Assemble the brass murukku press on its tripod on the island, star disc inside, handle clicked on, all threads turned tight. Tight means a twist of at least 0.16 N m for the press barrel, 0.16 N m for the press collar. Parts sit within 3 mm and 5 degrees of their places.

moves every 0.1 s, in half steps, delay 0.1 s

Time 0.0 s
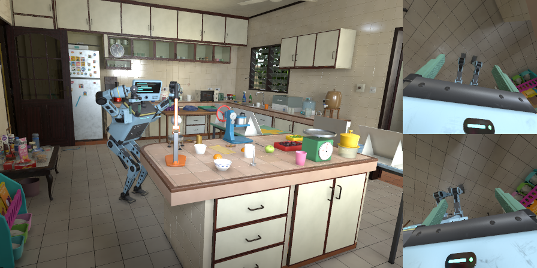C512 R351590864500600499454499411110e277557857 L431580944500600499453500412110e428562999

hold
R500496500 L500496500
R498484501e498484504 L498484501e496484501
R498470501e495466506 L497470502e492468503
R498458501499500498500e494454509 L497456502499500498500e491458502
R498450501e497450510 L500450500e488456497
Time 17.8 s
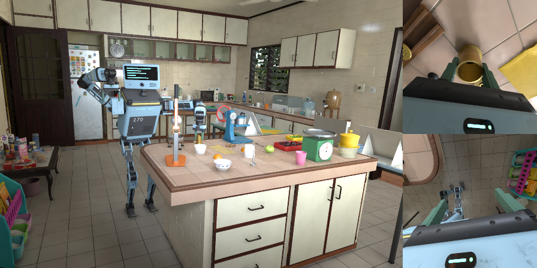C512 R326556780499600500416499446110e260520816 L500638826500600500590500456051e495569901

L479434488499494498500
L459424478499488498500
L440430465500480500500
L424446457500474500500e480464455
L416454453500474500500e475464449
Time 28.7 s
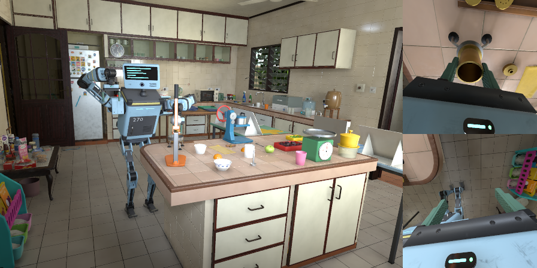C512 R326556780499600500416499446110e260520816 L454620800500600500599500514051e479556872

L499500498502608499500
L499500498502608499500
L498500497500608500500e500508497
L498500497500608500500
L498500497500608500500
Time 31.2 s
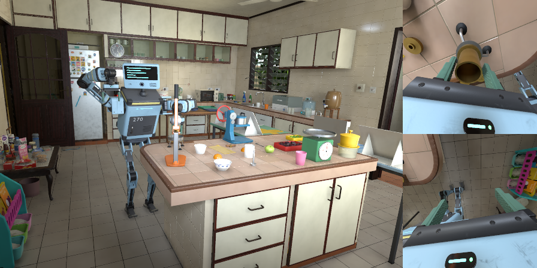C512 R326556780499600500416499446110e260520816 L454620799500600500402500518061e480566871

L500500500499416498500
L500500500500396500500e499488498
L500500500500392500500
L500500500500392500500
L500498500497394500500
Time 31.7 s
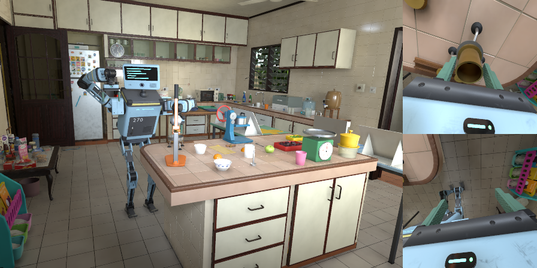C512 R326556780499600500416499446110e260521816 L454620799500600500418501442061e480564871

L500500500499394498500
L500500500500392500500e497488500
L500500500498392501500
L500500500497392500500
L501502502500394500500
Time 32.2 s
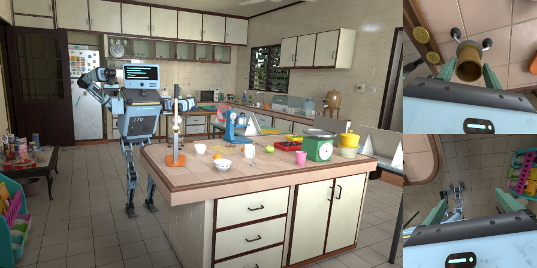C512 R326556780499600500416499446110e260520816 L454620799500600500505500400061e480562872

L500498500500394500500e496484501
L500500500500392500500
L498500501499394498500
L500498500499394498500
L500500500500392500500
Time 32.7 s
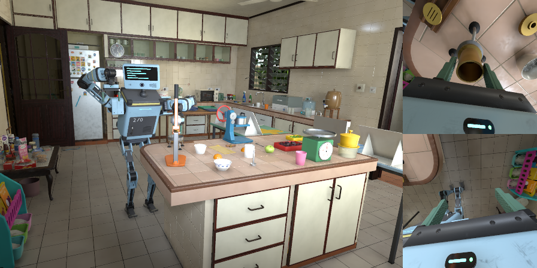C512 R326556780499600499416499446110e260521816 L454620800501600500591500459061e479559872

L499500498498392501500e494482499
L499500498499392498500
L500500500499394498500
L501502502500394500500
L501498502500392500500
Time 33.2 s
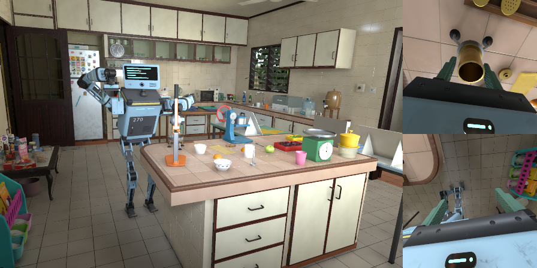C512 R326556780499600500416499446110e260520816 L454620799500600500584500554061e478555872

L500500500500392500500
L500500500499392498500e492480499
L502500499499394498500
L500498500498394501500
L500500500498394501500
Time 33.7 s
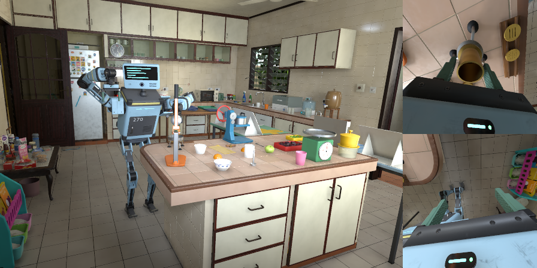C512 R326556780499600500416499446110e260520816 L454620799500600500510500600061e476551872

L500500500500392500500
L500500500500400500500e488478497
L500498500500436500500
hold
hold
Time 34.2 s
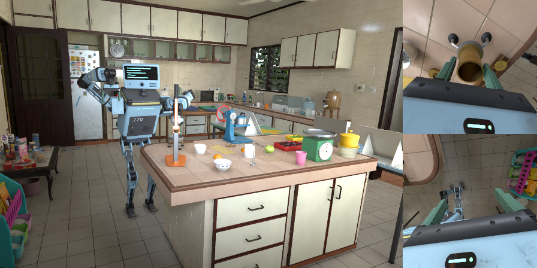C512 R326556780499600500416499446110e260520816 L454620799500600500436500577061e474547871

L500500500500500500492
hold
L500500500500500500492
L500500500500502500492
hold
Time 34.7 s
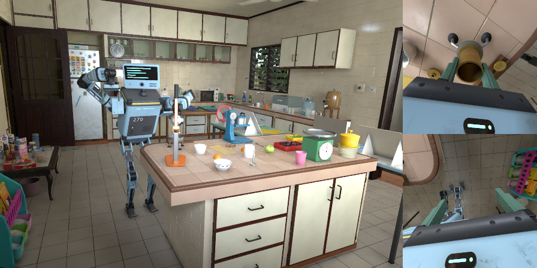C512 R326556780499600500416499446110e260520816 L454620800500600500436500577051e474547871

hold
L502500499500506500492
L502500499500544500500
L500500500500584500500
L500500500500604500500
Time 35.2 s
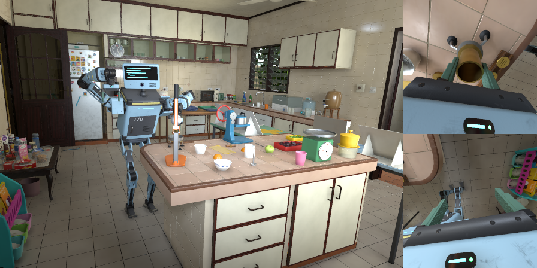C512 R326556780499600500416499446110e260520816 L454620800500600500464500593051e475549872

L502500499500608500500
L502500499502608499500
L502500499502606499500
L500500497502606499500e503510500
L500500497502608499500
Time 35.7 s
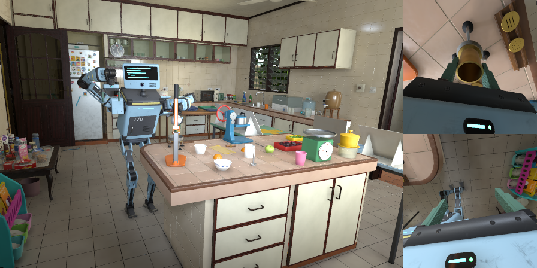C512 R326556780499600500416499446110e260520816 L454620800500600500559500581051e478554872

L500500497502608499500
L500500497502608499500
L500500497502608499500
L500500497502606499500e500508497
L499500498502606499500
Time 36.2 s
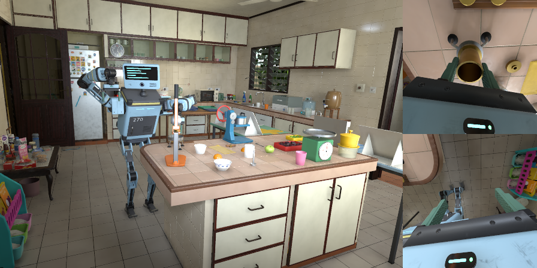C512 R326556780499600499416499446110e260520816 L454620800500600500600500504051e479557872

L499500498502608499500
L498500497502608499500
L498500497500608500500e499508496
L498500497500606500500
L498500497500606500500
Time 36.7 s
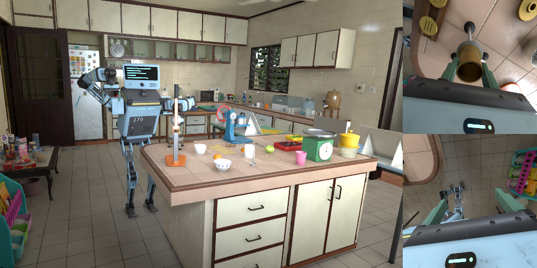C512 R326556780499600500416499446110e260520816 L454620800500600500549500413051e480561872

L498500497501608502500
L496500498501608502500e500508497
L497500500503608500500
L497500500503608500500
L497500500503606500500
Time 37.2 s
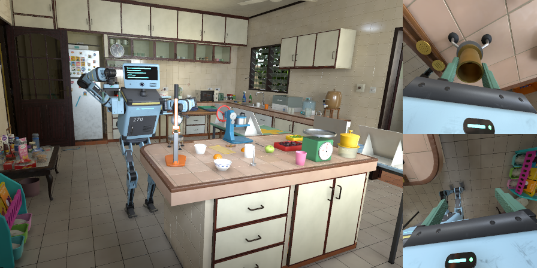C512 R326556780499600500416499446110e260520816 L454620800500600499453500412051e481563872

L497500500503608500500e499502498
L497500500503608500500
L497502500502608499500
L497500500502608499500
L497500500502600499500
